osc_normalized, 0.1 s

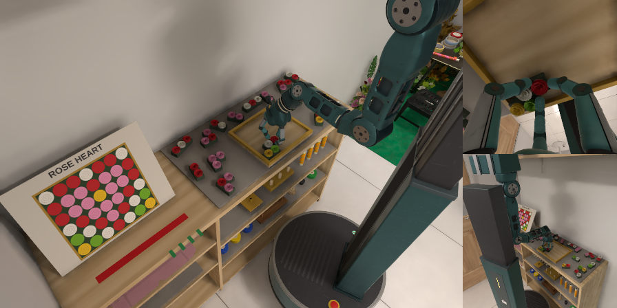R 371 -94 822, 0 0 -100, -96 -26 0, 34, tips 0 -25 153, 21 12 153, -22 13 153. Base. Camera 129 765 1731, 29 -58 -76, -89 -45 0

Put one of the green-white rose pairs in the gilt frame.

[0.001, -0.028, 0.045, 0.000, 0.000, 0.000, 0.53, 0.000, 0.000, 0.000, 0.008, 0.005, 0.000, 0.000, 0.000, 0.000, 0.000, 0.000, 0.000]
